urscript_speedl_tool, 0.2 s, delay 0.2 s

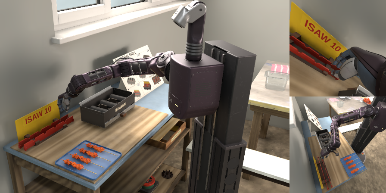R -396 719 1395, -5 100 3, -82 -6 57, 13, tips 12 27 104, 20 52 105, 6 52 105, -8 34 55, -18 33 50. Base. Camera 844, 1 41 91, 100 -2 0

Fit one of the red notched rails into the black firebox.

speedl(in_tool([0.136, 0.018, 0.020, -0.11, 0.02, -0.17]), a=5)
rq_move(213)
set_thumb([0.000, 0.000, 0.000])
set_index([0.000, 0.000, 0.000])
set_middle([0.000, 0.000, 0.000])
set_ring([0.000, 0.000, 0.000])
set_little([0.000, 0.000, 0.000])
set_base([0.000, 0.000, 0.00])
